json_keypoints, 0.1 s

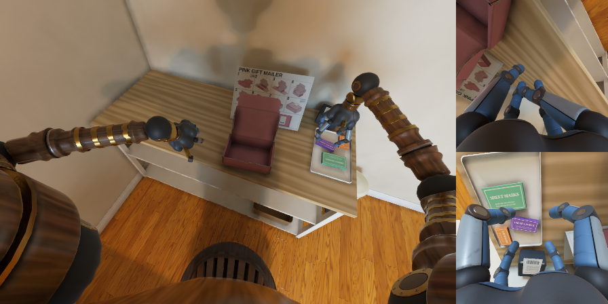R 750 -410 930, -1 0 -100, 89 46 -1, 99, tips 0 -59 179, 59 0 179, 0 60 179, -59 0 179. L 617 247 947, 55 -13 -83, -80 19 -56, 0, tips 0 -28 160, 32 -5 189, -1 -36 190, -25 -4 188. Base. Head 8 55. Camera 108 10 1609, 57 8 -82, 14 -99 0
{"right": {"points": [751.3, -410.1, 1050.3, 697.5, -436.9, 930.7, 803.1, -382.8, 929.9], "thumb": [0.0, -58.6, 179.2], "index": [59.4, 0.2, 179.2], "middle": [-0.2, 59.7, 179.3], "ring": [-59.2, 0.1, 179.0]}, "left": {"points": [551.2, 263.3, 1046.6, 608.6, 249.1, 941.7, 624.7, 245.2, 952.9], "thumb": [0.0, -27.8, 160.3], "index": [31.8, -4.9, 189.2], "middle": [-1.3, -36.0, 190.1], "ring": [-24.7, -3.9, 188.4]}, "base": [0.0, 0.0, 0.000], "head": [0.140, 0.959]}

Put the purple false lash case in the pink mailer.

{"right": {"points": [773.1, -433.7, 1032.3, 719.1, -454.1, 912.4, 827.2, -414.5, 912.3], "thumb": [0.0, -57.6, 179.2], "index": [58.4, 0.2, 179.3], "middle": [-0.2, 58.7, 179.3], "ring": [-58.2, 0.1, 179.0]}, "left": {"points": [551.0, 263.5, 1046.4, 608.4, 249.2, 941.5, 624.5, 245.4, 952.8], "thumb": [0.0, -28.8, 159.3], "index": [32.0, -4.9, 189.3], "middle": [-1.3, -34.4, 189.3], "ring": [-32.7, -4.3, 189.8]}, "base": [0.0, 0.2, 0.000], "head": [0.143, 0.959]}
